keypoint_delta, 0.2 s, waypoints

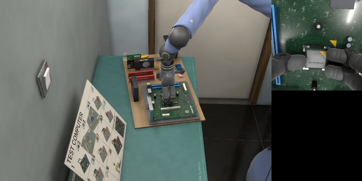R 117 1107 1190, 0 100 -1, 12 -1 -99, 30, tips 0 -28 159, 15 24 160, -15 24 160. Base. Camera 1939, -2 67 74, 100 3 0

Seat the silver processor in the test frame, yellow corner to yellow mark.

R500499500501500486498501515t500504498i500498499m500498499 B500500500
